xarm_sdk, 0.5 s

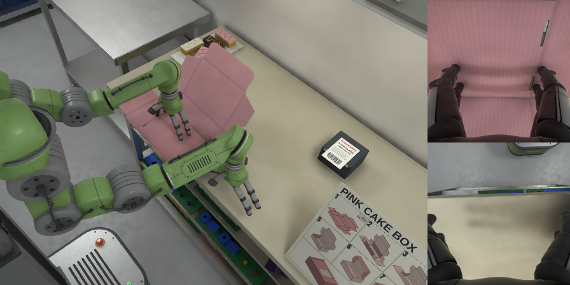R 521 -329 925, 0 0 -100, 1 100 0, 126, tips 19 -101 127, 18 102 129, -18 103 129, -18 -103 129. L 563 38 895, 0 0 -100, 2 100 0, 126, tips 18 74 147, 18 -74 147, -18 -74 146, -18 74 147. Base. Camera 64 -734 1958, 41 45 -79, 75 -66 2
right.set_servo_cartesian([521.4, -328.9, 925.3, -180.0, 0.0, 179.3])
right.set_gripper_position(850)
right.move_thumb(18.6, -101.3, 126.9)
right.move_index(18.4, 102.0, 128.8)
right.move_middle(-18.4, 102.7, 128.6)
right.move_ring(-18.4, -102.8, 128.8)
left.set_servo_cartesian([562.7, 37.9, 894.6, -180.0, 0.3, 178.8])
left.set_gripper_position(850)
left.move_thumb(18.5, 74.2, 146.7)
left.move_index(18.4, -73.9, 146.8)
left.move_middle(-18.4, -74.0, 146.4)
left.move_ring(-18.4, 74.1, 146.7)
base.move(0.0, 0.0, 0.0)

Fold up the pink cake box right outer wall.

right.set_servo_cartesian([525.2, -250.5, 939.4, -180.1, 0.1, 179.3])
right.move_thumb(18.6, -101.7, 126.7)
right.move_index(18.4, 103.0, 128.4)
right.move_ring(-18.4, -102.5, 129.0)
left.set_servo_cartesian([559.1, 39.0, 880.9, -180.1, -0.1, 179.4])
left.set_gripper_position(789)
left.move_thumb(19.5, 70.2, 147.7)
left.move_index(18.4, -69.8, 148.1)
left.move_middle(-18.4, -72.1, 147.1)
left.move_ring(-18.4, 72.5, 147.5)
base.move(0.0, -0.1, 0.0)
